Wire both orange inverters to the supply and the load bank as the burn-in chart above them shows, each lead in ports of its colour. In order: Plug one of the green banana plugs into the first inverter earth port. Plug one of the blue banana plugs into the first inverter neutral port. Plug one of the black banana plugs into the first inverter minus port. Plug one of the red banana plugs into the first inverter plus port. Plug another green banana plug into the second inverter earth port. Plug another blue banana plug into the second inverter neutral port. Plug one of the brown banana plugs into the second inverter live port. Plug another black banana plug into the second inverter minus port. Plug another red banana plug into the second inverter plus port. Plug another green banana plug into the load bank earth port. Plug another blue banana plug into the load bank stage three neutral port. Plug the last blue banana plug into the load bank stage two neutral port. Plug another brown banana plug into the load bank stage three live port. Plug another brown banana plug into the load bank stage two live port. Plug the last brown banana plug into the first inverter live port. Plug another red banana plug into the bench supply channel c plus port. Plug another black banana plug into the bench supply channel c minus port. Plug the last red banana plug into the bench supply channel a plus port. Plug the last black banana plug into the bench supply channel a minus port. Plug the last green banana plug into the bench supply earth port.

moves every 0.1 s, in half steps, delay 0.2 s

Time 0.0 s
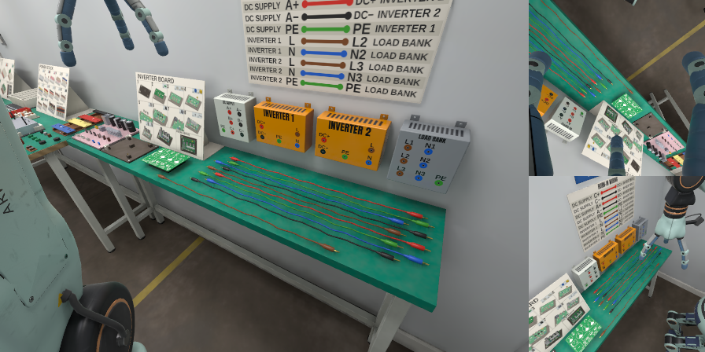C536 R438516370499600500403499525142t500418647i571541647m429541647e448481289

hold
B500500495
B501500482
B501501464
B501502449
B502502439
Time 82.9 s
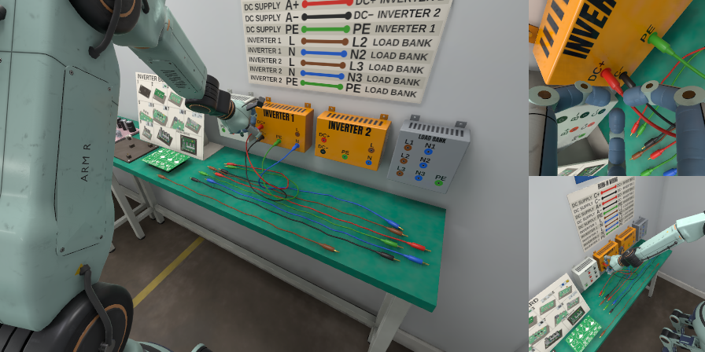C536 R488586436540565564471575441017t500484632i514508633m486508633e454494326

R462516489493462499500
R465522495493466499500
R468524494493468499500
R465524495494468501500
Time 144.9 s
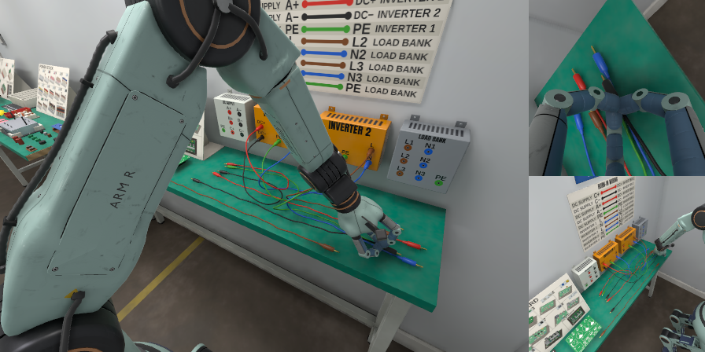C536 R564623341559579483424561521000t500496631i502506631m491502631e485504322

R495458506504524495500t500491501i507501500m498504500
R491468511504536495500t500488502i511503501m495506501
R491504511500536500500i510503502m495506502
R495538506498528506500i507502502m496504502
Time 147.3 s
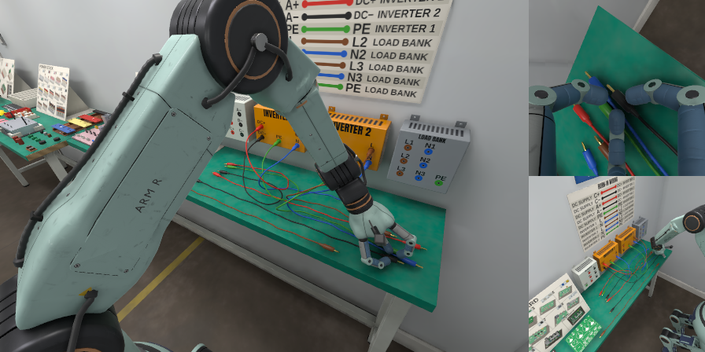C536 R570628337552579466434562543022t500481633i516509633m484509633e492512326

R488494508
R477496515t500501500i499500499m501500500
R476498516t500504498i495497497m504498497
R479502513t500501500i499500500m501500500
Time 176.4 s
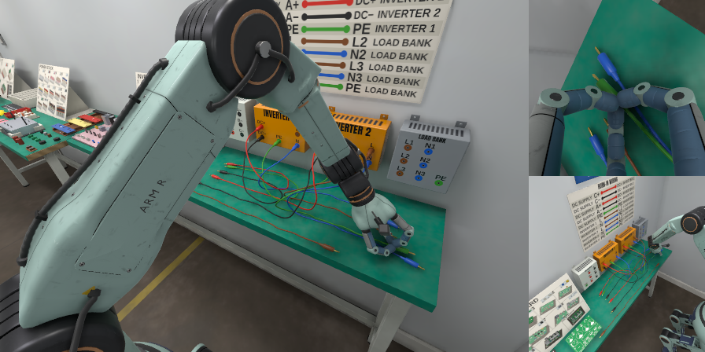C536 R572627344553579469432561540001t500494630i509503633m491504633e492514328

Rt500510493i481491483m518491484
R500498500
hold
Rm519491484
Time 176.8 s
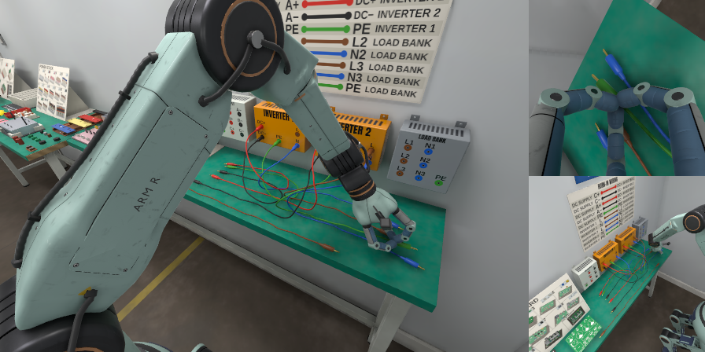C536 R572623344553579469432561540000t500494630i509503633m491504633e491512327

hold
hold
hold
hold
hold
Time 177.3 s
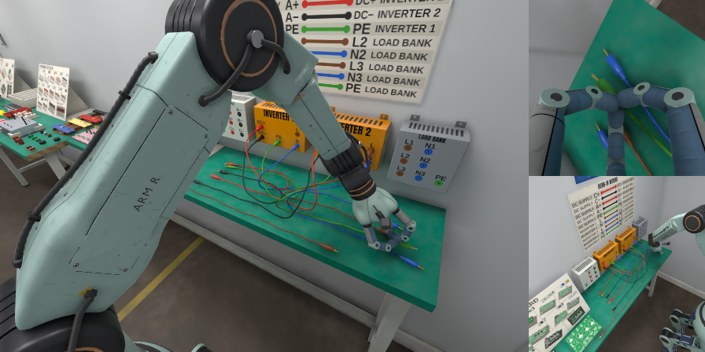C536 R572623344553579469432561540000t500494630i509503633m491503633e491512327

hold
hold
hold
hold
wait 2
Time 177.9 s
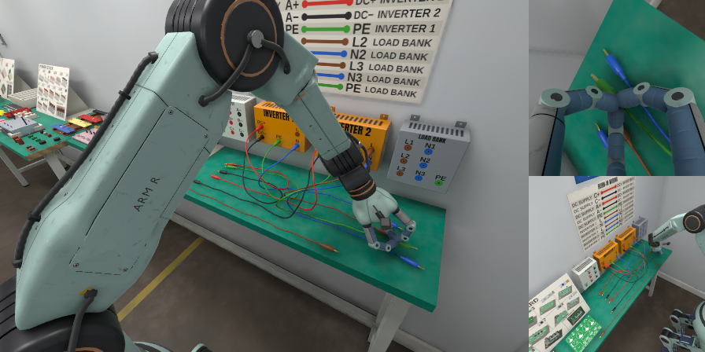C536 R572623344553579469432561540000t500494630i508503633m492503633e491512327

hold
R500496500
R500476500503500497500m519491484
R500452497505496494500
R504434495506482489500
R508428496506466487500
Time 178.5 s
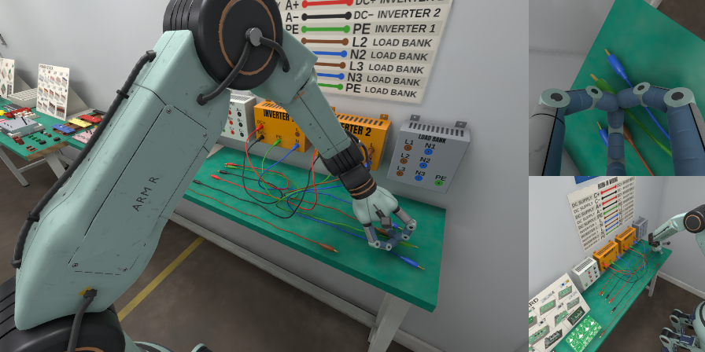C536 R572620344554579470433562540000t500494631i508503633m492503633e490510326

R513442500507456488500
R520456504505450491500
R525468508504448495500
R528476510503448497500
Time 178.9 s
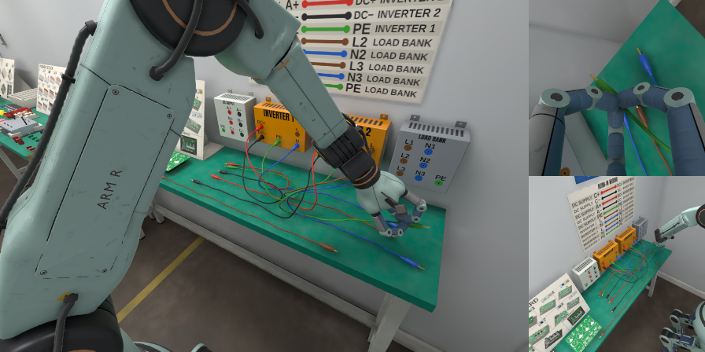C536 R574606344566574487431566528000t500494631i508503633m492503633e482500317

R525482508500456500500
R522486505499466502500
R522486508500470500500
R522488508500470500500
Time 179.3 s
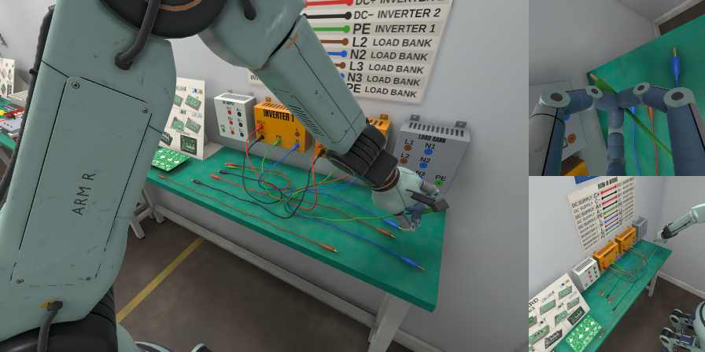C536 R580601346567573512426568502000t500494631i508503633m492503633e481496311

R522490508500472500500
R522490508498472499500
R521490509498470499500
R521490509498470499500
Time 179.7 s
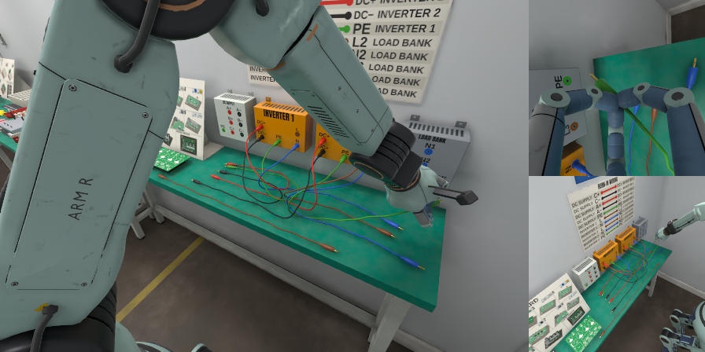C536 R584598348563573526428567485000t500494631i508503633m492503633e484497308

R528490513497462497500
R531492516494454498500
R534494515490450499500
R533496517487450503500
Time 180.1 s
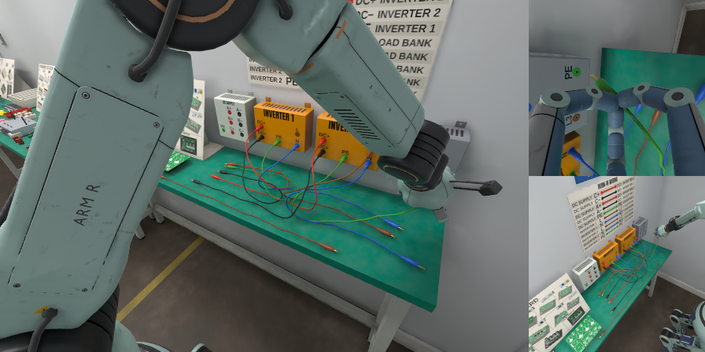C536 R589596351555573540435568466000t500494631i508503633m492503633e488499307

R529504519485456503500
R524510518485464503500
R520516519492478501500
R517518520
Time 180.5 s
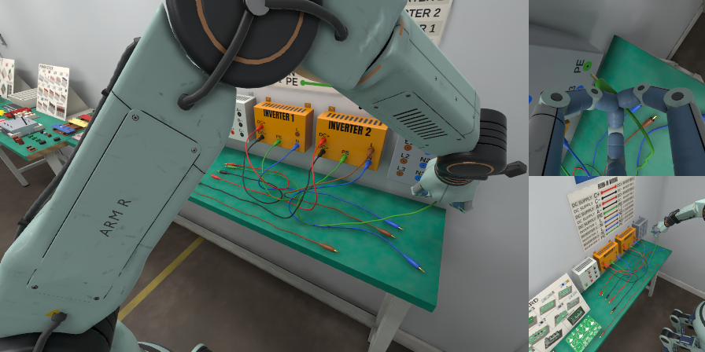C536 R595595355540577549450563441000t500494631i508503633m492503633e498506306

R507512514500498500500
R502504504
R500500500501500498500
hold
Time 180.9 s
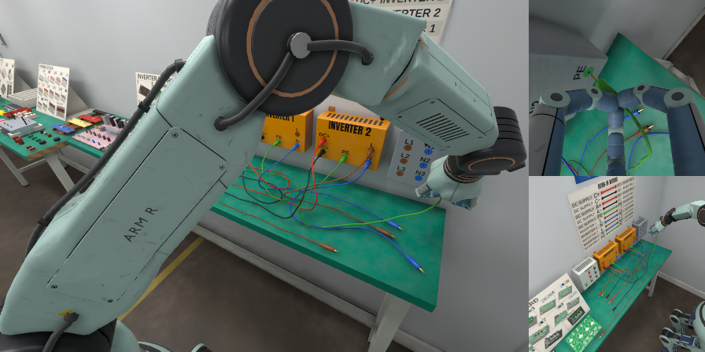C536 R599599359533581549458559431000t500494631i508503633m492503633e503511308

hold
R502502507496500502500
R504504514495498503500
R503506513496498502500i481490483
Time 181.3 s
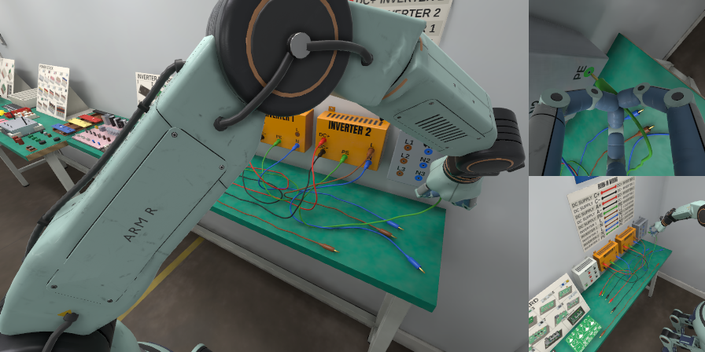C536 R599599359533580550459560431000t500494630i508503633m492504633e503511308

R501504508
R498504506
R499506504
R501506506
